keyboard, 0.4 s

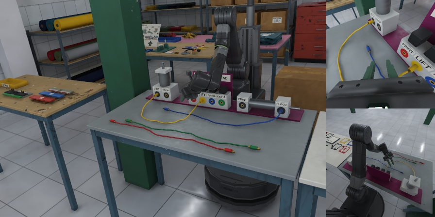R 62 589 1464, -35 68 64, 87 0 49, 32. Base. Camera 684, -4 40 92, 99 11 0

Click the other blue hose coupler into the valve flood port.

> a70 f34 w42 q14
